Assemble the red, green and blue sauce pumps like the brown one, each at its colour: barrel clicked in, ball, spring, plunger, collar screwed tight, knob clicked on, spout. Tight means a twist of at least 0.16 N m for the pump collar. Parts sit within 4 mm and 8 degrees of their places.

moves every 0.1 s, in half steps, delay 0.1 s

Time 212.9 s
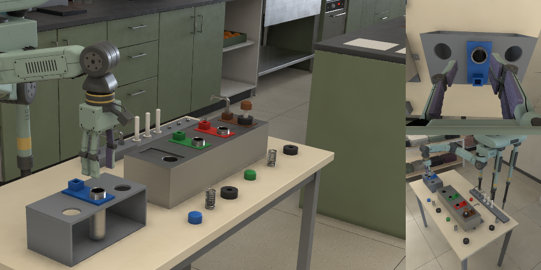C519 R444642605500600501447501415054e362600637

R498506494
hold
hold
R502512500
R502526500500502500500
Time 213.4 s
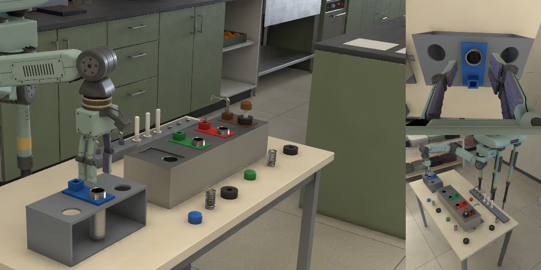C519 R443643604500600500447500415054e361601637

R500538500500504500500
R500542500500504500500
R500538500
R500530500
R500516500
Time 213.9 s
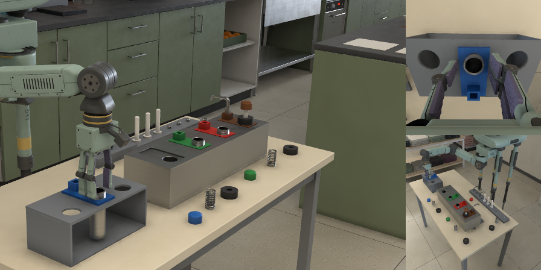C519 R443653604500600500445500416054e360605636

hold
hold
R500500500500500500460
R500500500500500500460
R500500500500500500460
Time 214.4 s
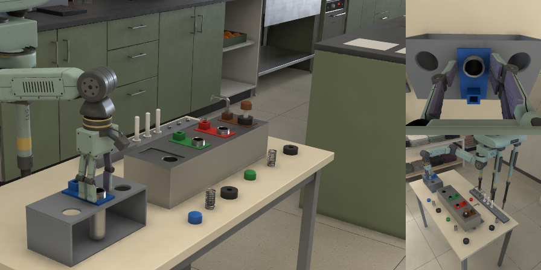C519 R443654604500600500445500416053e360606636

R500500500500500500460
R500500500500500500460
R500500502500500500464
hold
R500500500
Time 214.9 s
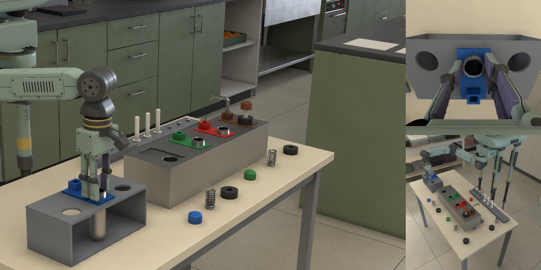C519 R443654604500600500445500416035e360606636

hold
hold
hold
hold
R502478500
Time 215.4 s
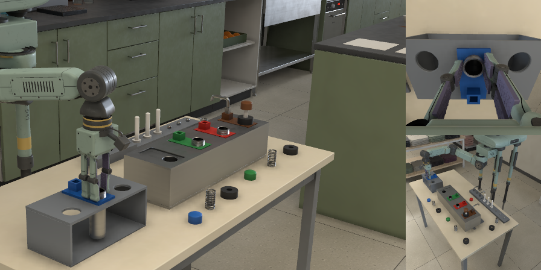C519 R443654604500600500445500416035e360606636

R504454502
R502432502
R500424502
R500420500
R502420502
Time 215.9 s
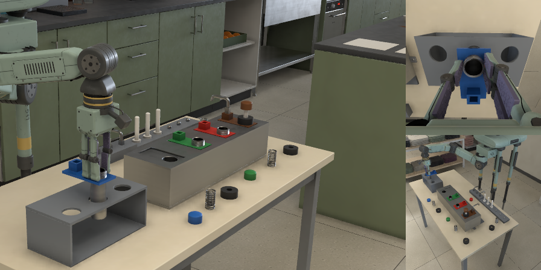C519 R444640604500600500445500416035e362600637

R505428510
R513434521
R529454550
R544480578
R553492593
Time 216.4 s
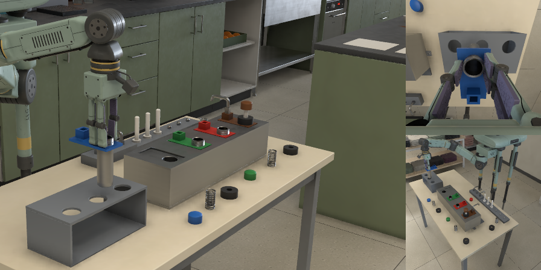C519 R448624612500600500445500416035e367592641

R553496595
R551496593
R551496591
R553496591
R555496593e551494511
